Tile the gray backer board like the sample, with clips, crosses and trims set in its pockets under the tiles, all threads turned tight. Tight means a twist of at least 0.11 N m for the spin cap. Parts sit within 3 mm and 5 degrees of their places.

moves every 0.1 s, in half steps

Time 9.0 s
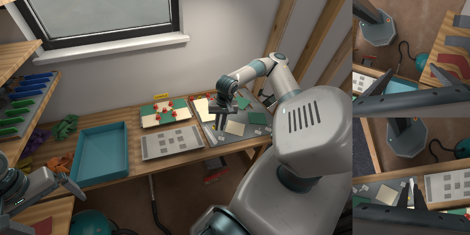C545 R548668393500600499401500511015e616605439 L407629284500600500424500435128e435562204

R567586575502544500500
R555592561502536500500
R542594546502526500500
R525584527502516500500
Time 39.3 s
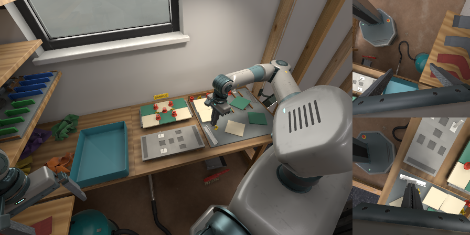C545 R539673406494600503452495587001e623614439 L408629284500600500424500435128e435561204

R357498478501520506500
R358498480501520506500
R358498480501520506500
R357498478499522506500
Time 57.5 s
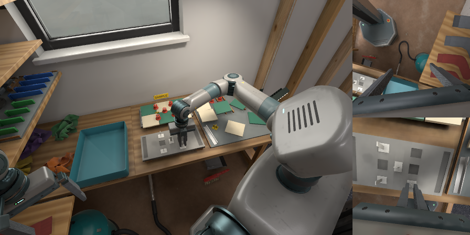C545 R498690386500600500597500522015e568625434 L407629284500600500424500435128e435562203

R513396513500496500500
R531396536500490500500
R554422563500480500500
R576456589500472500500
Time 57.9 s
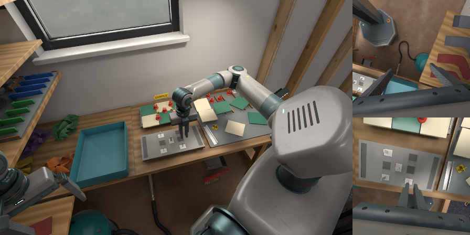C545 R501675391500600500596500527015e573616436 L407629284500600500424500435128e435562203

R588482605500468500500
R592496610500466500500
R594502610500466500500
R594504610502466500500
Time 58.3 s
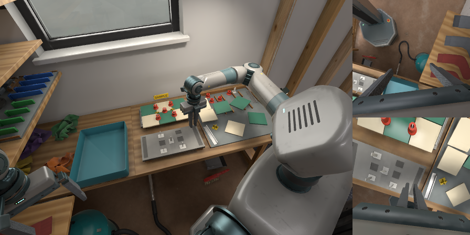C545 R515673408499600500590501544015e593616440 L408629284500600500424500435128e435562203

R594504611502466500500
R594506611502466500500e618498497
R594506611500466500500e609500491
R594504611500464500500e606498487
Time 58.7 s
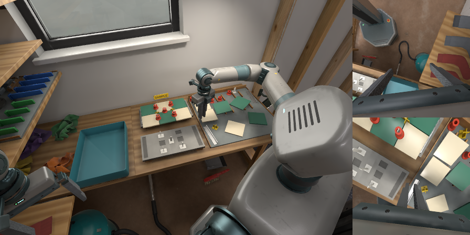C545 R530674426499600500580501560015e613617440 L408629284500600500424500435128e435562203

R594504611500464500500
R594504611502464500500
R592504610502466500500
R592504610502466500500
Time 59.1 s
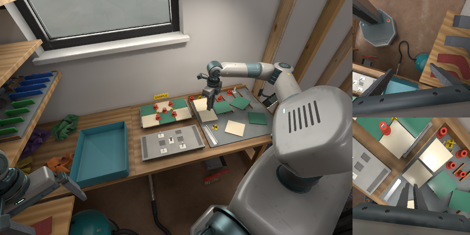C545 R543675441499600499568501573015e629617437 L408629284500600500424500435128e435562203

R592504610502466500500
R594504610502466500500
R594504610502464500500
R594504610502464500500
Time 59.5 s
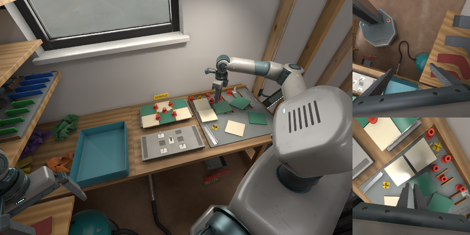C545 R559676462499600500551501586015e639618434 L408629284500600500424500435128e435562203

R592504610502464500500e532494488
R592504612502466500500
R592504612502466500500
R592504610502466500500
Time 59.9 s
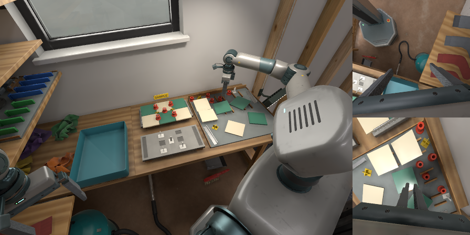C545 R574677480499600499534501594015e644617432 L408629284500600500424500435128e435562203

R594504610502466500500
R592504610502464500500
R592504610502464500500
R590504610502464500500
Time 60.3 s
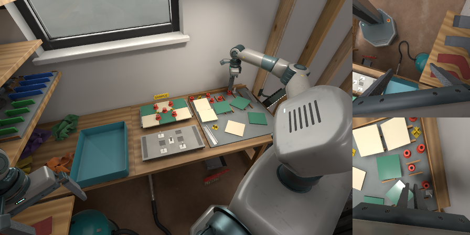C545 R588678498499600499515501599015e643618433 L408629284500600500424500435128e435562203

R592504610502466500500
R583518600504468499500
R571540584504472499500
R549556560503480497500
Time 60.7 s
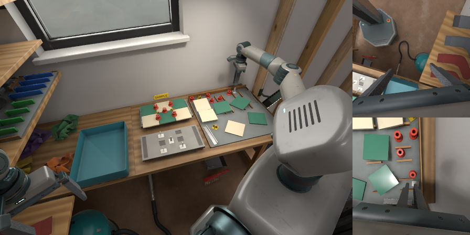C545 R601680513499600499499501600015e635618436 L408629284500600500424500435128e435562203

R529560534
R511548514
R503528503
hold
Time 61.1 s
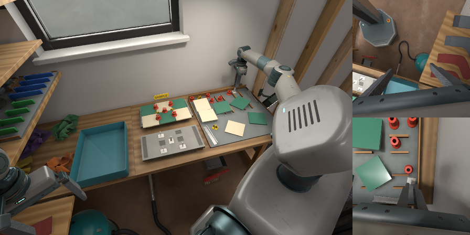C545 R606689519500600500492500600015e630621437 L408629284500600500424500435128e435562203

hold
hold
hold
hold
R497496497
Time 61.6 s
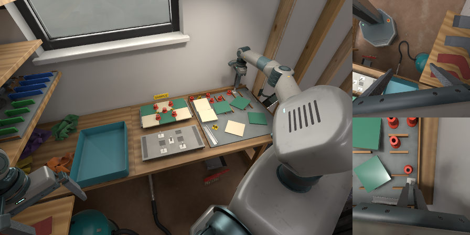C545 R606690519500600500492500600015e630621437 L408629284500600500424500435128e435562203

hold
R497496497
hold
hold
R499516496500496500500
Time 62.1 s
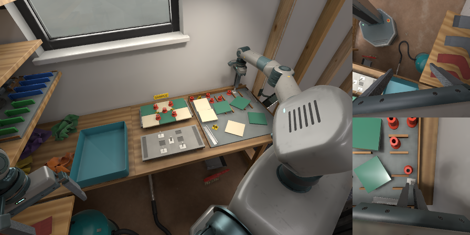C545 R605690519500600500492500600015e630621437 L408629284500600500424500435128e435562203

R501532496500492500500
R501544496
R501542498
R501528498
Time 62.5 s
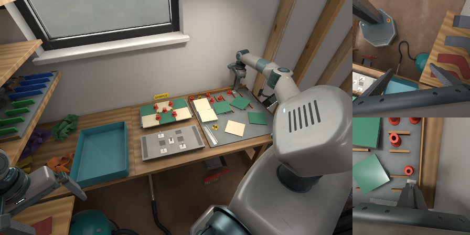C545 R605696519500600500489500599015e629624437 L408629284500600500424500435128e435562203

hold
hold
R500498498500500502485
hold
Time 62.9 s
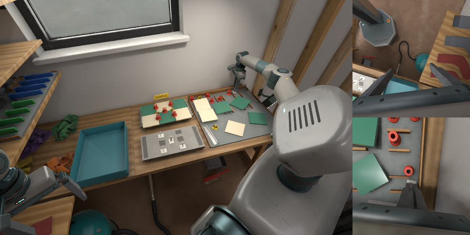C545 R605698519500600500489500599002e629625437 L408629284500600500424500435128e435562203

hold
hold
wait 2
R501470498
R501438498
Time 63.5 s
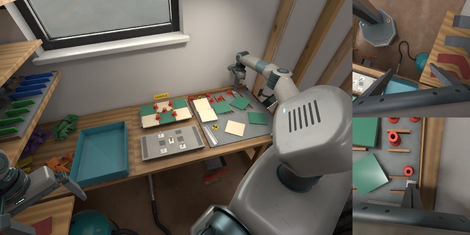C545 R605697519500600500489500599001e629625437 L408629284500600500424500435128e435562203

R499398496
R493376489500502500500
R472380470500510500500
R446402445500520500500e537460489 Le499498504
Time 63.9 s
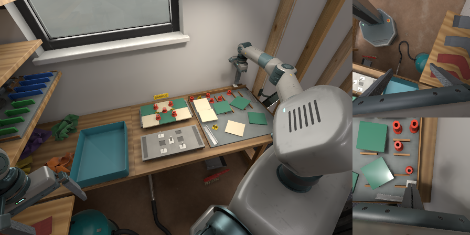C545 R604680518499600500490500599001e632617437 L408629284500600500424500435128e435562203

R422438422500530502500
R404468405500536502500
R396488399501538504500
R391496396501540504500
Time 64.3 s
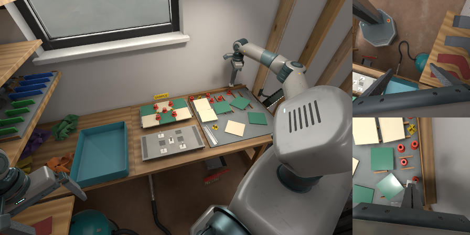C545 R590672505499600502508498600001e639615434 L408629284500600500424500435128e435562204

R389500395499540504500
R391500394499540504500
R389500395499540504500
R389498397499540506500
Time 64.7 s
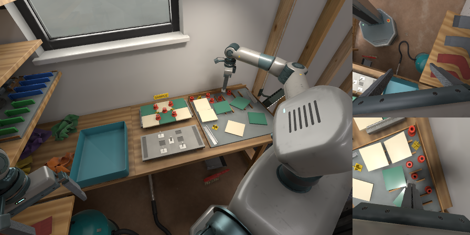C545 R573672488498600503529498596001e640616434 L408629284500600500424500435128e435562204

R389500395499542506500
R391500396499542506500e460500513 Le499498502
R391500394499540504500e450498516
R391498396499540504500e441496518
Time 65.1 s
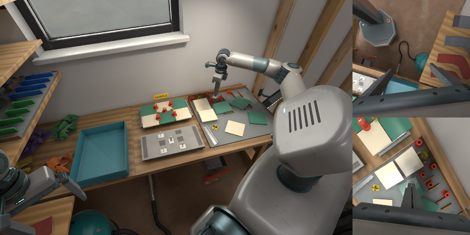C545 R557672474496600504548498588001e635616436 L408629284500600500424500435128e435562204

R391498396499540504500
R392498398499540506500
R392498398497540507500
R392498398497540507500
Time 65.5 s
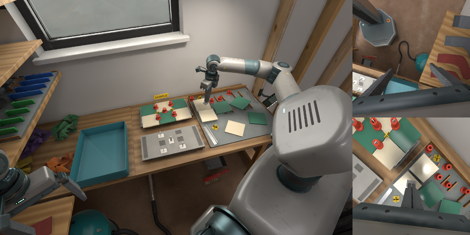C545 R537672456495600506568500573001e624617439 L408629284500600500424500435128e435562204

R394498398497540505500
R394498398499540504500
R393498396499540506500e389494508
R392498398499540506500
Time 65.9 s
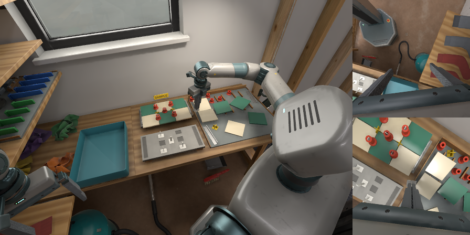C545 R522672442494600506581502558001e608617441 L408629284500600500424500435128e435562204

R392496398499540506500
R394498398497540507500
R394502398497540507500
R399512403497538507500
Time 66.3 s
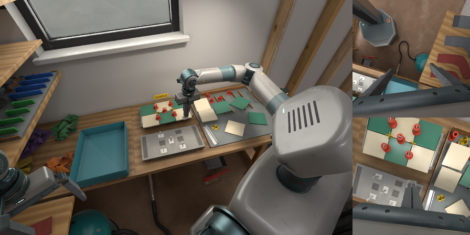C545 R502672423492599507593505536001e589616440 L408629284500600500424500435128e435562203

R423542426499530504500
R452572452499520504500
R478584476
R492570492
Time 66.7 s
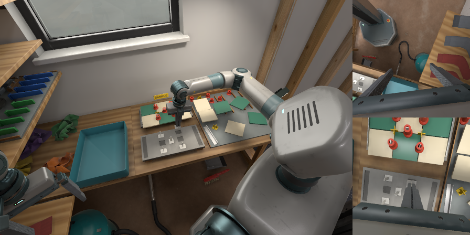C545 R491681413491599508597507523001e577622437 L407629284500600500424500435128e435562203

R500544498
hold
hold
hold
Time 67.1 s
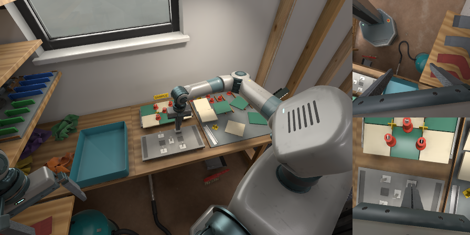C545 R491687413490599508597508523001e577625437 L408629284500600500424500435128e435562203

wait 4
R504498501
hold
hold
R504498501
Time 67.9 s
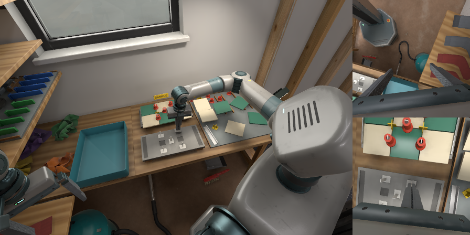C545 R491687413490599508597508523001e577625437 L407629284500600500424500435128e435562203

hold
hold
R504512499
R504522499
R504526499
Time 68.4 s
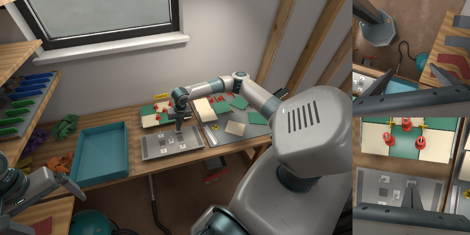C545 R492688413490599508597508523001e578626437 L407629284500600500424500435128e435562203

R502518500
R504508499
R505502497
R509498496
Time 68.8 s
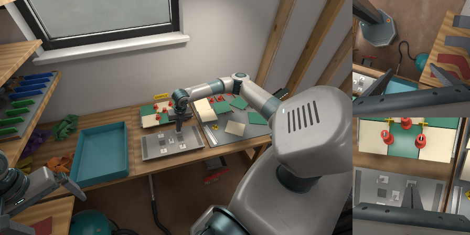C545 R492691413490599508597508523001e578628437 L407629284500600500424500435128e435562203

R509498496500500498500
R508500498496500493500
R504502499491500488500
R502502500488500484500
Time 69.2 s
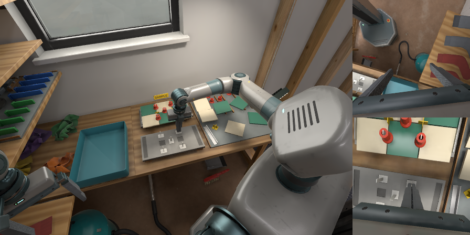C545 R492691413494600505597505523001e577628437 L407629284500600500424500435128e435562203

R502502500489500486500
R502504500491500490500
R500504500
hold
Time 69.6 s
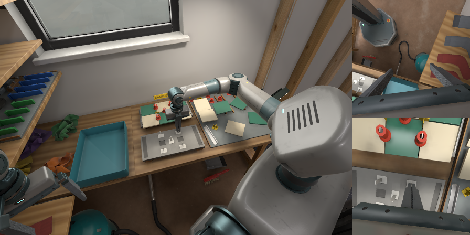C545 R492692413499600501597500522001e574628436 L408629284500600500424500435128e435562203

hold
hold
R502500501500500500514
Re498492500
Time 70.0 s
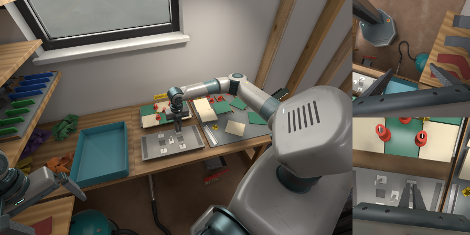C545 R492692413500600501597500522015e574628436 L408629284500600500424500435128e435562203

hold
R502498500
R504494499
R502474500
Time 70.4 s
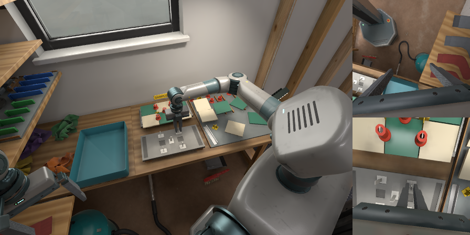C545 R492692413500600501597500522015e574627436 L408629284500600500424500435128e435562203

R504448499
R511416502
R525398502
R556410510
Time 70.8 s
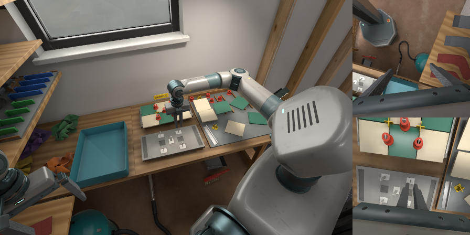C545 R494679413500600501597500522015e575621437 L407629284500600500424500435128e435562203

R590438518498500500517
R617474524
R630496527
R634510526
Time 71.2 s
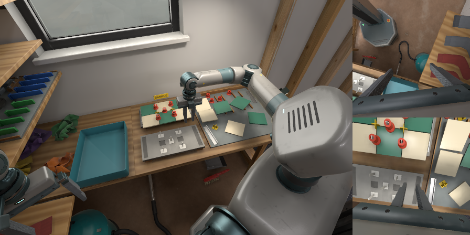C545 R511674417499600500597501522032e590618440 L408629284500600500424500435128e435562203

R634514526500502498500
R634514526
R636514528
R636516528
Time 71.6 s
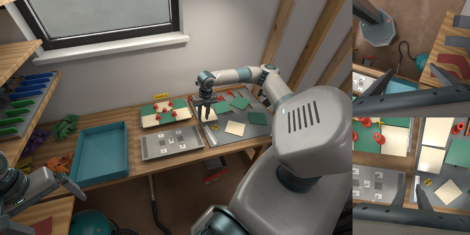C545 R532677422499600500598501522032e612620440 L408629284500600500424500435128e435562203

R632522527e634500477
R610540521e615510475
R584558515e589516477
R551564508
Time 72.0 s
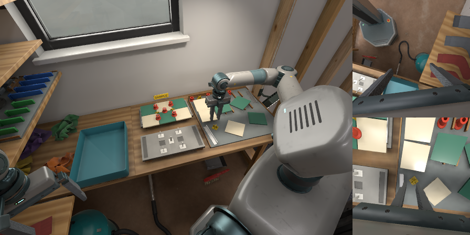C545 R549684425499600500598500521032e632621436 L408629284500600500424500435128e435562203

R526556504
R510536500
hold
hold
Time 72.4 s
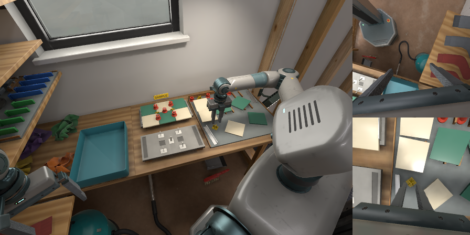C545 R551690426500600500598500522032e636624435 L408629284500600500424500435128e435562204

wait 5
R500498500
hold
hold
R500516498
R500532498500498500500
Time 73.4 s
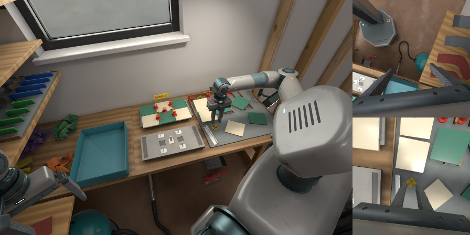C545 R551691426500600500598500522032e636624435 L408629284500600500424500435128e435562204

R501546498
R502548500
R502544500
R502538500
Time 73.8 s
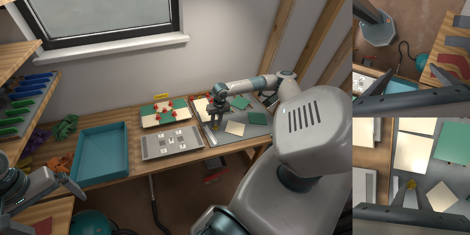C545 R551698426500600500597500522032e635627435 L408629284500600500424500435128e435562204

R501526498
hold
hold
R502500500500500500468
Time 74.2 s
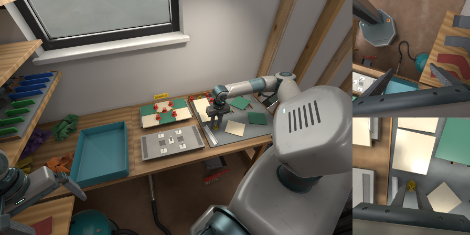C545 R551701425500600500597500522030e635629435 L408629284500600500424500435128e435562204

hold
hold
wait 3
R502472500
R500444500
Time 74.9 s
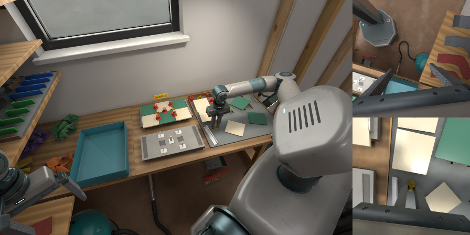C545 R551701425500600500597500522022e635629435 L408629284500600500424500435128e435562204

R500404498
R493384496500498500500e490450509
R470382486502492500500
R441398477501484498500
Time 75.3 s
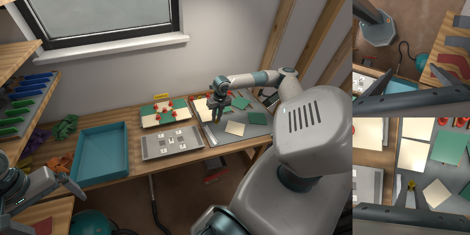C545 R550684425500600500597500523022e634622436 L408629284500600500424500435128e435562204

R409432464503474497500
R387464457503468497500
R374486452503466497500
R371494450503464497500
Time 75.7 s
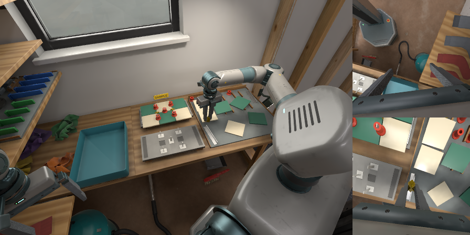C545 R536676420501600502593498536022e614619440 L408629284500600500424500435128e435562204

R371498448503464497500e342492502
R371498448503464497500
R369498449503464497500
R369498451503464497500
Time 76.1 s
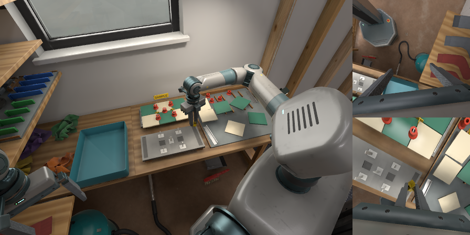C545 R515676412503600504584495554022e588618440 L408629284500600500424500435128e435562204

R369498451503464497500
R371498450503466497500
R371498450503466497500
R371498450503464497500
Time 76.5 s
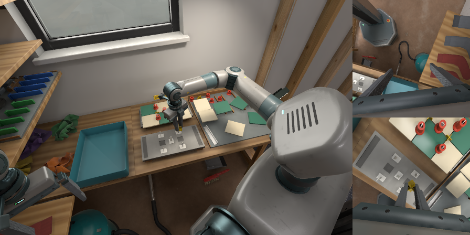C545 R491676403506600506570492571022e564617433 L407629284500600500424500435128e436562204

R372504452503464497500
R380516454501466498500
R410546466502476500500
R445574478502484500500
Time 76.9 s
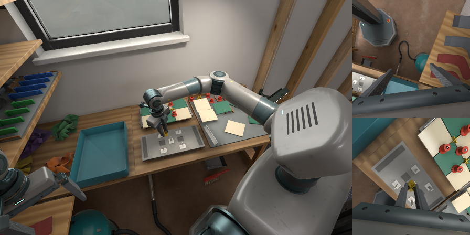C545 R471678396507599508556489582022e545617423 L407629284500600500424500435128e436562204

R477580491
R493568497
R500542500
hold
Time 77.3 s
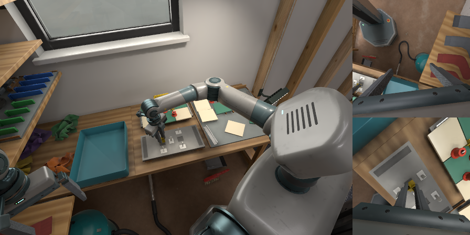C545 R468690395506599509553489584022e542623421 L408629284500600500424500435128e436562204

hold
hold
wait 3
R504498501
R506496501
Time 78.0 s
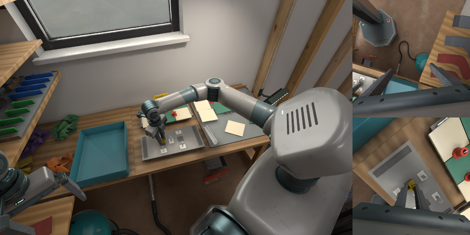C545 R468691395506599509553489584022e542624421 L407629284500600500424500435128e436562204

hold
hold
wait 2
R502510501
R502520501
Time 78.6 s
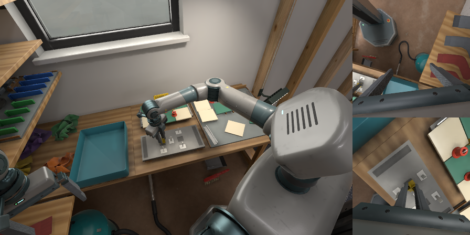C545 R468691395506599509553489584022e542624422 L407629284500600500424500435128e436562204

R502522501
R502516501
R500508498
R499502494
